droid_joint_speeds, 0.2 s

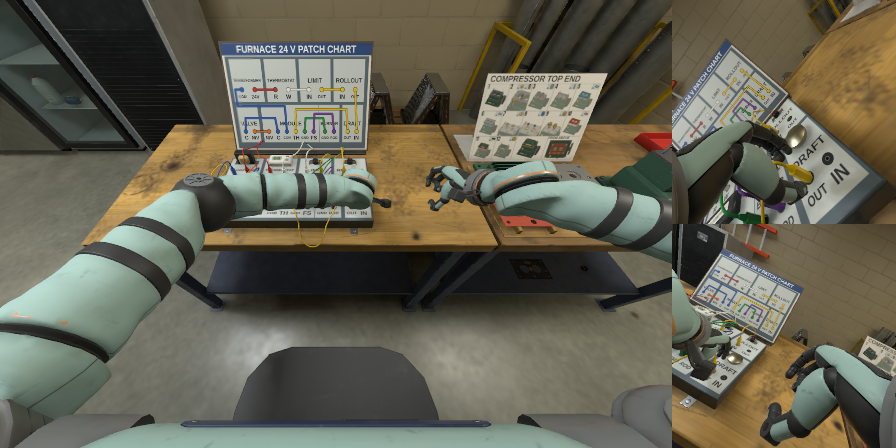R joints 47 80 -46 130 59 -61 100, 477 -214 208, 18 36 -92, 98 -7 16, 23, tips 13 15 91, 13 64 92, 5 37 62. L joints 81 15 -84 70 56 -81 111, 581 -53 81, 14 3 -99, -99 0 -14, 36, tips 13 -15 104, 20 -64 105, 5 -64 105. Torso joints 287. Base. Head 0 49. Camera 113 -2 587, 59 0 -80, 0 -100 0

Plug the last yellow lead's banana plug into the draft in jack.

[0.01, -0.05, -0.01, 0.00, -0.02, -0.05, 0.03, 0.71, 0.000, 0.000, 0.000, 0.000, 0.000, 0.000, 0.000, 0.000, 0.000, 0.18, 0.18, 0.20, 0.30, 0.33, -0.30, -0.07, 0.55, 0.000, 0.000, 0.000, 0.000, 0.000, 0.000, 0.000, 0.000, 0.000, 0.000, 0.000, 0.000, 0.00, 0.00, 0.00]
